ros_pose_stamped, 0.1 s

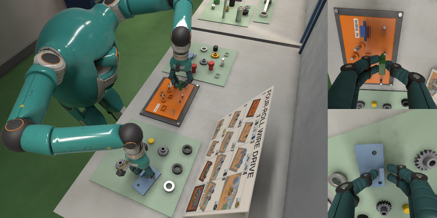R 511 -385 26, 1 0 -100, -97 23 -1, 17, tips 0 -18 145, 12 17 147, -12 17 147. L 502 18 99, -1 1 -100, 100 0 -1, 7, tips 0 12 145, 12 -12 146, -12 -11 147. Base. Camera 768 -661 786, -31 57 -76, 91 41 -6
right_pose: {position: {x: 0.5109, y: -0.3851, z: 0.0256}, orientation: {x: -0.622, y: 0.783, z: -0.001, w: 0.005}}
right_gripper: {position: 0.0174}
right_thumb: {thumb_x: 0.0000, thumb_y: -0.0177, thumb_z: 0.1451}
right_index: {index_x: 0.0115, index_y: 0.0169, index_z: 0.1465}
right_middle: {middle_x: -0.0115, middle_y: 0.0169, middle_z: 0.1465}
left_pose: {position: {x: 0.5025, y: 0.0179, z: 0.0989}, orientation: {x: -0.707, y: -0.707, z: 0.000, w: 0.004}}
left_gripper: {position: 0.0070}
left_thumb: {thumb_x: 0.0000, thumb_y: 0.0124, thumb_z: 0.1454}
left_index: {index_x: 0.0115, index_y: -0.0120, index_z: 0.1464}
left_middle: {middle_x: -0.0115, middle_y: -0.0115, middle_z: 0.1466}
base: {forward: 0.0000, left: 0.0000, turn_left: 0.000}

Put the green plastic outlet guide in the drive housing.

right_pose: {position: {x: 0.5109, y: -0.3852, z: 0.0258}, orientation: {x: -0.622, y: 0.783, z: -0.001, w: 0.006}}
right_gripper: {position: 0.0180}
right_thumb: {thumb_x: 0.0000, thumb_y: -0.0180, thumb_z: 0.1452}
right_index: {index_x: 0.0115, index_y: 0.0172, index_z: 0.1467}
right_middle: {middle_x: -0.0115, middle_y: 0.0172, middle_z: 0.1467}
left_pose: {position: {x: 0.4736, y: -0.0361, z: 0.0952}, orientation: {x: -0.705, y: -0.709, z: -0.001, w: 0.004}}
left_gripper: {position: 0.0000}
left_thumb: {thumb_x: 0.0000, thumb_y: -0.0001, thumb_z: 0.1402}
left_index: {index_x: 0.0115, index_y: -0.0035, index_z: 0.1432}
left_middle: {middle_x: -0.0115, middle_y: -0.0026, middle_z: 0.1433}
base: {forward: 0.0000, left: -0.0002, turn_left: 0.000}
